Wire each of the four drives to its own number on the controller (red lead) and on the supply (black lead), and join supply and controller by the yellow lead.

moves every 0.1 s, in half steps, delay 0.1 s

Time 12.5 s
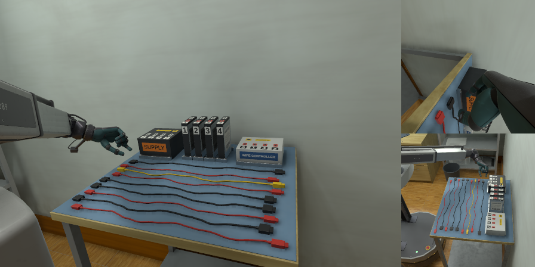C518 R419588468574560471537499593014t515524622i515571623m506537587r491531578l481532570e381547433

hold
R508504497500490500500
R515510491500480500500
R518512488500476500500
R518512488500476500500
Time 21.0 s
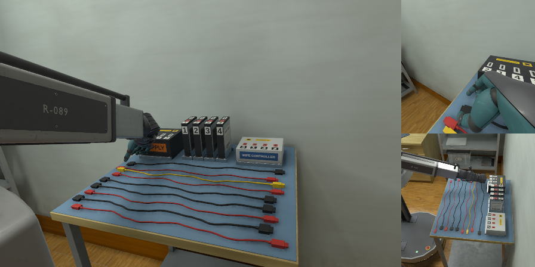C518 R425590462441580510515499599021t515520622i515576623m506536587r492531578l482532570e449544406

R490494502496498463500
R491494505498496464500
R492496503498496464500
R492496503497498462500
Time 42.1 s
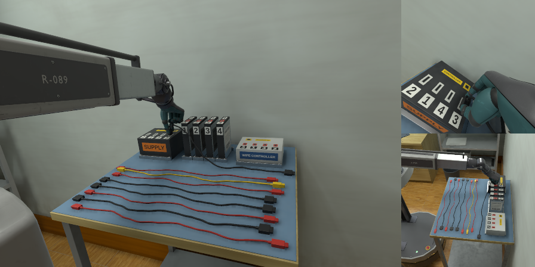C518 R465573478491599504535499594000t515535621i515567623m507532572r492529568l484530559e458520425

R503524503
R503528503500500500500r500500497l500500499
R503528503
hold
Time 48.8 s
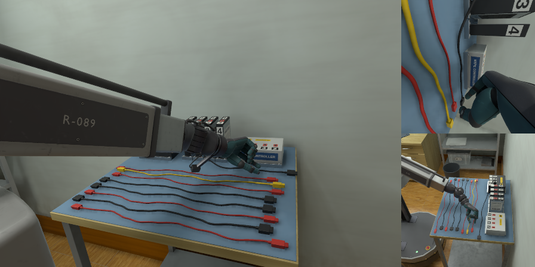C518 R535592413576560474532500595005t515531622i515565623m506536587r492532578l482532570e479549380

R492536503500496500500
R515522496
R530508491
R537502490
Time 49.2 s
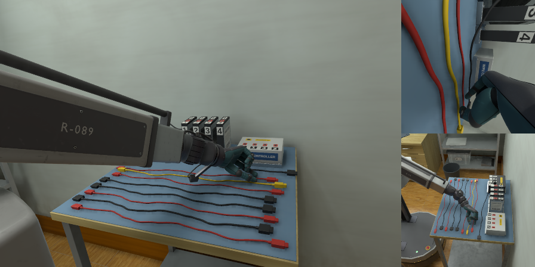C518 R536597413576560475531500595004t515531622i515565623m506536587r492532578l482532570e481553379

R538502488
R533504490t501499500
R527506494
R517506496
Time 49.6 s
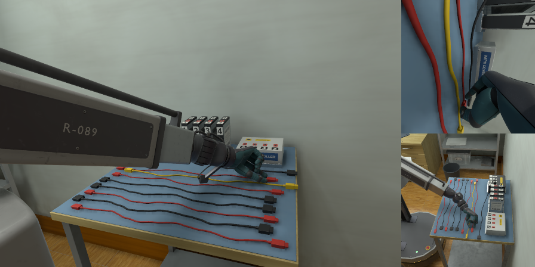C518 R542597411576560475531500595004t514531621i515565623m506536587r492532578l482532570e485553377

R507504499t502499501
Rt503498501
hold
Rt504498502
Rt502500501i500498500
R504504502499500502500t502504500i501495499
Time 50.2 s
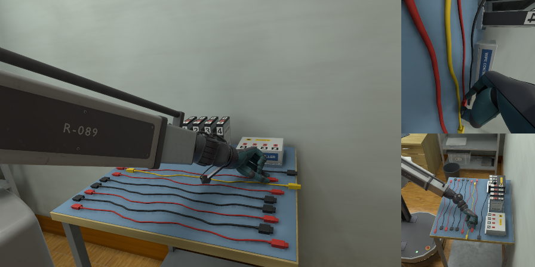C518 R543597410576560475531500595004t513531621i515565623m506536587r492532578l482532570e487553377

R504506500501500503500t502505500
R504504500500500500500
R502504501499500497500t503501500i499505501
Rt503508497i500497499m500499498r500499498l501500499
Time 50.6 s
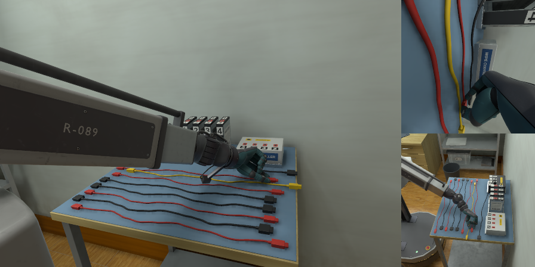C518 R544598410576560475531501595001t512533622i516562622m506536587r492532578l482532570e487553377

R502504501502500501500t504515494i501489497m500498496r500499496l502499496
Rt505518493i503484496m500498496
R501502503m500498496r500499496l502499496
Rt504515494m500498496r500499496l502499496
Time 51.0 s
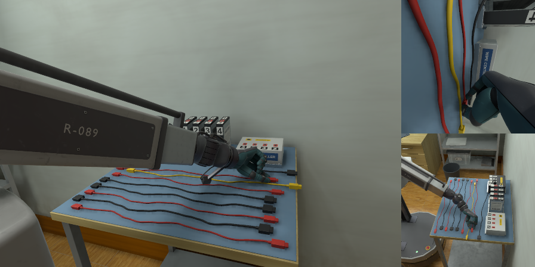C518 R544598410576560475531500595000t513536621i516562622m506535583r492531575l483531567e487554377

Ri502486496m500499496r500499496l501499496
Rt504516494i502485496m501499496r500499496l501499496
R501500503m501499496r500499496l501500497
R501492503m500499496r500499496l501500497
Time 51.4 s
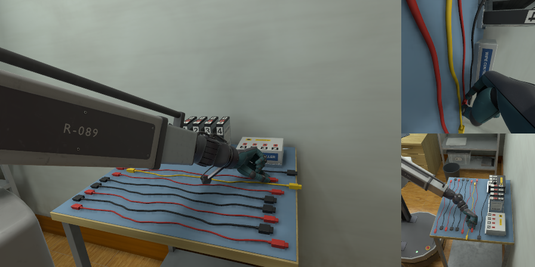C518 R544598410576560475531500595000t513536621i516562622m507533578r492529571l484530562e487553377

R501468503t504518493i502483495m500499496r500499496l500500498
R500442504500500504500m500499496r500499496l500500498
R503426512504500515500
R507418525509502524500m500500497r500500496l500501499
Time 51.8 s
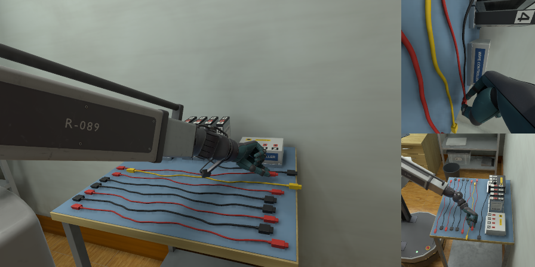C518 R544591411575561475531500595000t514536621i516562622m507532574r492528568l484530559e487547377

R508422532512504529500
R509430534513502532500
R510434537514502534500m500501498r500501497
R511438540513502536500
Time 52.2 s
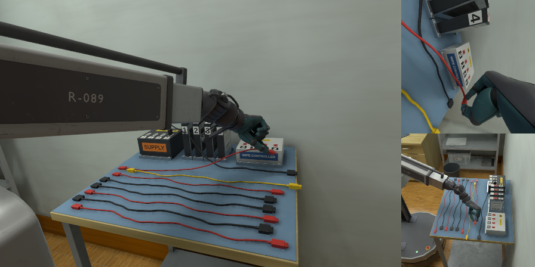C518 R545573418558579481533499594000t514537621i516562622m507532571r492528565l483531557e497523382

R513444547513502536500
R514454554514502534500
R518466564514502534500
R519478571514502534500
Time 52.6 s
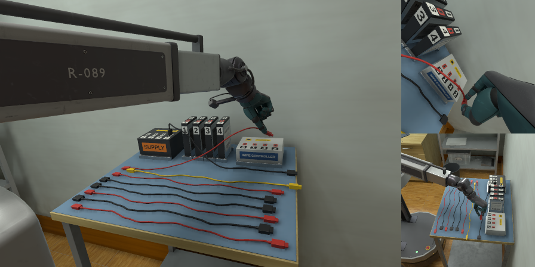C518 R546562427537592487534499594000t514537621i516562622m507533570r493529564l483531557e506512387

R521490574516502535500
R521502568516502535500
R517516546514502534500
R511530524514500534500
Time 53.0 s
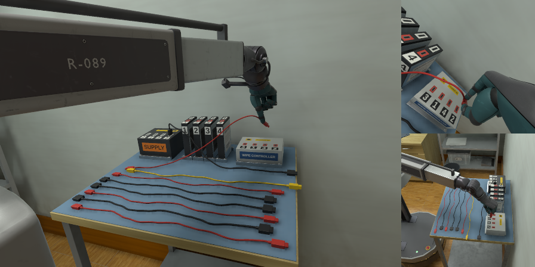C518 R550560443511599497536499593000t514537621i516562622m507533570r493529564l483531557e521508399

R509540508514500534500
R509544499516500535500
R508544497514502532500
R505542498512502529500
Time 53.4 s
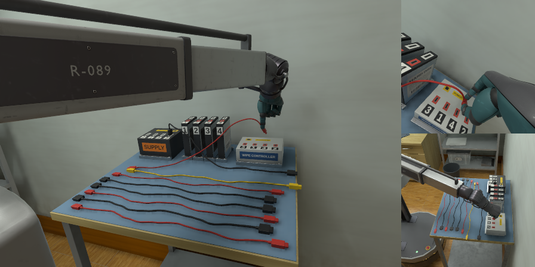C518 R551569447482598508537499593000t514537621i516562622m507533570r493529564l483531557e537519397

R505530498510500522500
R503518499506500516500
R500510500
hold
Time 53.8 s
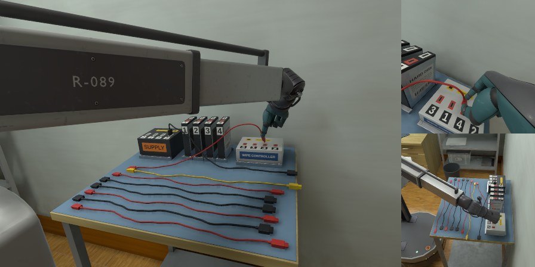C518 R551574447468594514537498593000t514537621i516562622m507533570r493529564l483531557e542525396

hold
hold
hold
R508502497495502502500
R511502494489502504500
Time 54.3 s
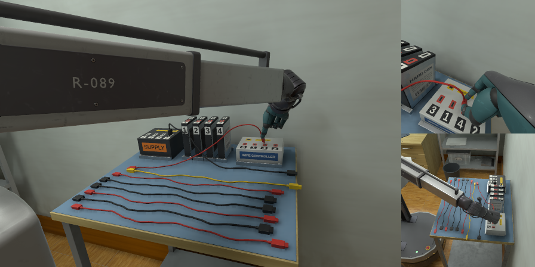C518 R551575446468594514538499593000t514537621i516562622m507533570r493529564l483531557e542525396

R507502499492502503500
R498502504
R491504505
R491506507
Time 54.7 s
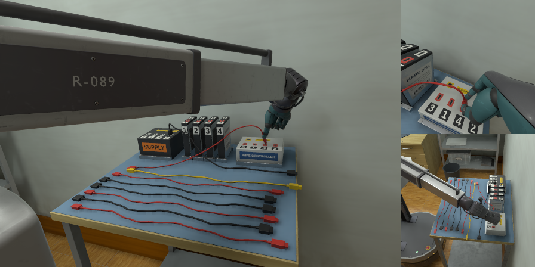C518 R552575446466594510539504592000t514537621i516562622m507533570r493529564l483531557e543525397

R491508507
R491510505
R501506498503500499500
R512502492506500496500
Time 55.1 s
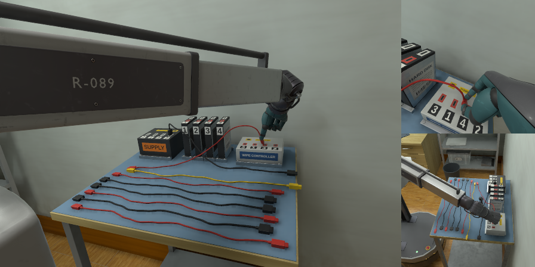C518 R550577447466594510539504592000t514536621i516562622m507533570r493529564l483531557e541526398

R517502490505500489500
R515502491500498480500
R506502496496500479500
R500502500493500480500
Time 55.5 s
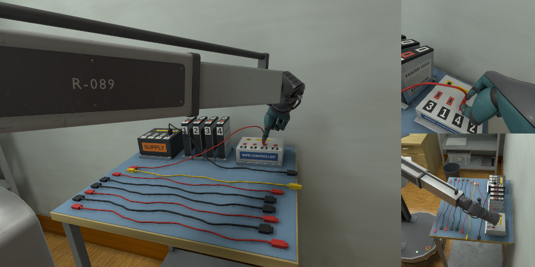C518 R553577445476596512538498592000t514537621i516562622m507533570r493529564l483531557e539526395

R499502502495500487500
Rt502513496i502488496l501500500
hold
Rt500494503i500499500m499504517r499502514l499502514
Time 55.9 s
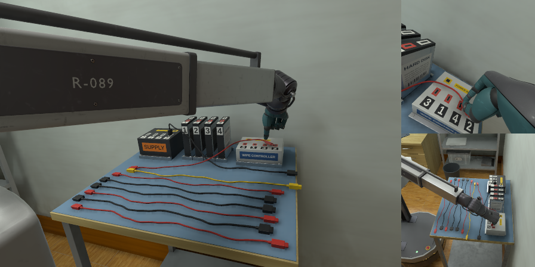C518 R553577445483598510538497592000t515545619i517555621m507533570r493529564l483531557e537525396

Rt500498502i500498499
Rt500498501i500497499
R499498502499500497500t500502499i501496499m500501503l500501502
R498494504496500489500t500498499i500502500m500500502l500500501
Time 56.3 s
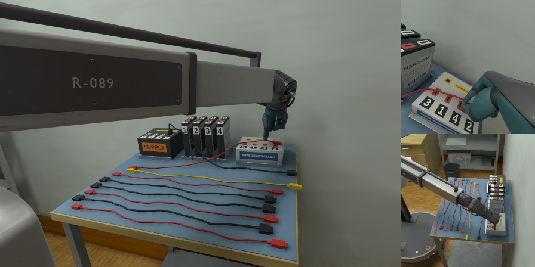C518 R553577445484598509538497592000t515540622i517553620m506536585r492531578l482532570e536525396

R498490506492500483500t500491500i499510502
R496486505490500478500t500487501i498514503
R495486507489500474500t499489501i498512502
R496490509487500468500
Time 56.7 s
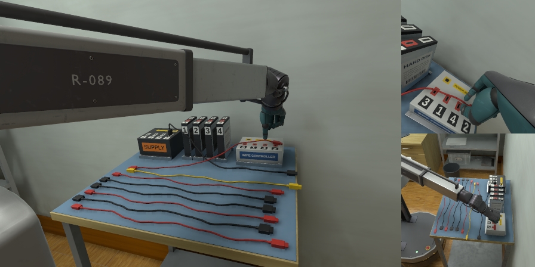C518 R553575446497600504538498593004t515531622i516564622m506536586r492531578l482532570e529521400

R496494509486498466500
R496496509486498466500t500499500
R495500511484500465500
R496502509484500465500
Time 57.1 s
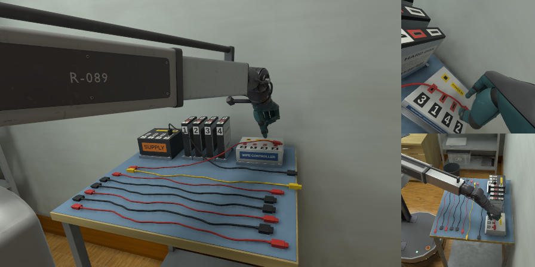C518 R553573447522597493537498593009t515527622i515568623m506536586r492531578l482532570e518521405

R496502509484500465500
R496502509484500465500
R496502509485498463500
R496504509484498465500
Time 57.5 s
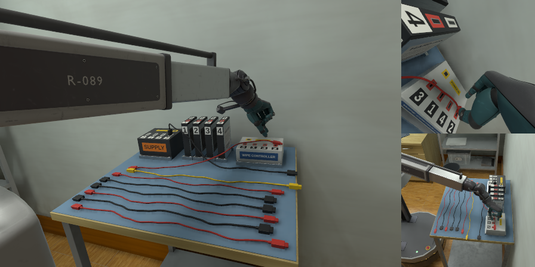C518 R553573449547586483536499593009t515527622i515568623m506536586r492531578l482532570e507525411

R497504507486500466500
R499504508486500466500
R497504507486500468500
R500502504489500474500
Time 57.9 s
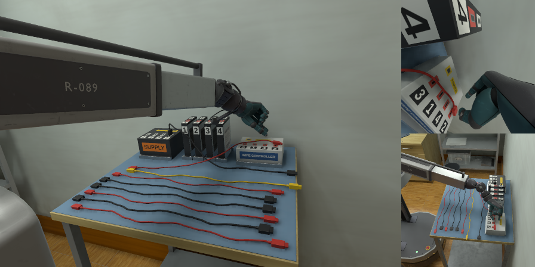C518 R553573450566572476535499594009t515527622i515568623m506536586r492531578l482532570e500530414

R500502504493500482500
hold
hold
hold
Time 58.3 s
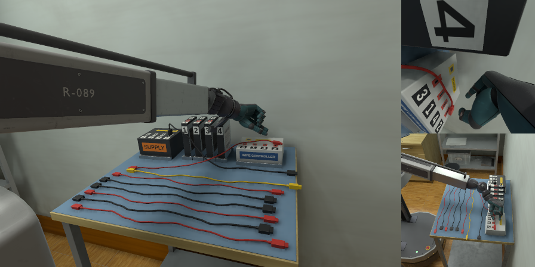C518 R553573451575560472535500594009t515527622i515568623m506536586r492531578l482532570e496535417

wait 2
R514512488500498500500t500501500i500499500
R529526478500496500500
R533532475
R524532480500498500500
